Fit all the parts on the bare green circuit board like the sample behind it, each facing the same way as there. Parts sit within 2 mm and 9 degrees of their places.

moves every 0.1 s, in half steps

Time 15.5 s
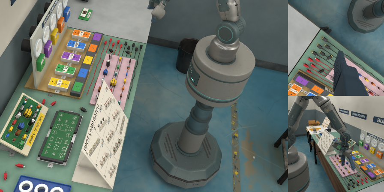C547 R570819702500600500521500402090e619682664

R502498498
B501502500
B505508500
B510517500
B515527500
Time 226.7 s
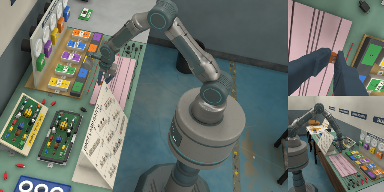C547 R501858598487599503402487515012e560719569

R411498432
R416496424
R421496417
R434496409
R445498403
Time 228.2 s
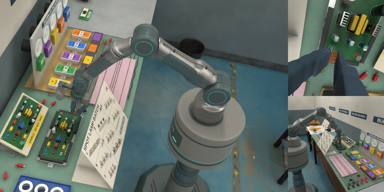C547 R472866549486599503402486515012e545731542

R502528500
R502532500
R500524500
R502516498
R502512498
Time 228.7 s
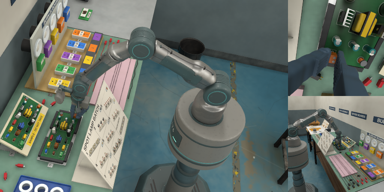C547 R471873549486599502402486515012e542736542

R502510498
R502508500
hold
hold
R502498498500500500504
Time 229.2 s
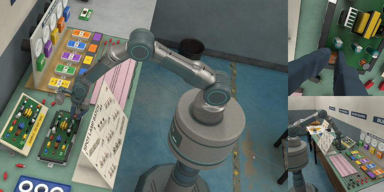C547 R471875549486599502402486515012e541738542

hold
hold
R504498499
R502492500
R502468500
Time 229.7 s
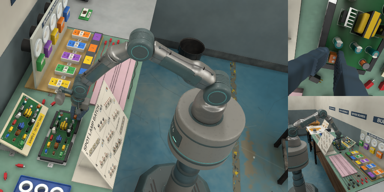C547 R471875549486599502402486515016e541738542

R500440498500500500540
R502412498500500500540
R502394498499500496540
R497384494499500492500
R490382489499500490500
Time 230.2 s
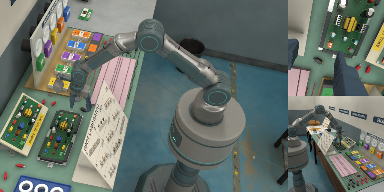C547 R471850549489599502402489515070e549724541

R476390477499500490500
R463402467499500490500
R447438455499500490500
R438474449499500492500
R449498457499500492500
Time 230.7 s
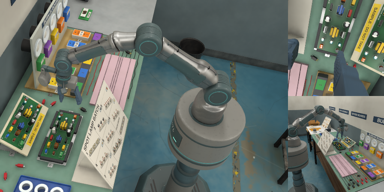C547 R458833539498600501401498515070e547726537

R467500470499500494500
R488498488
R499496494
hold
hold
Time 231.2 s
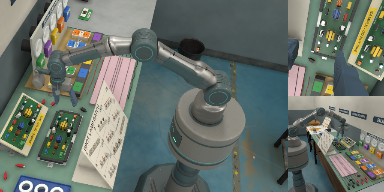C547 R455833537500600500401500515070e544732535

hold
hold
hold
hold
hold
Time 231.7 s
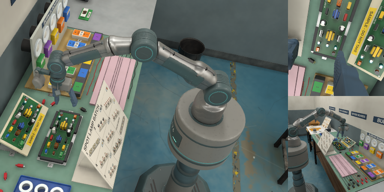C547 R455834537500600500401500515070e544732535

hold
hold
hold
hold
hold
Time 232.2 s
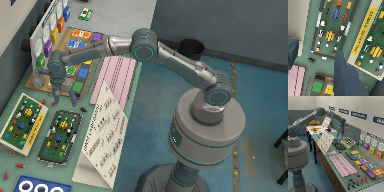C547 R455834537500600500401500515070e544732535

done
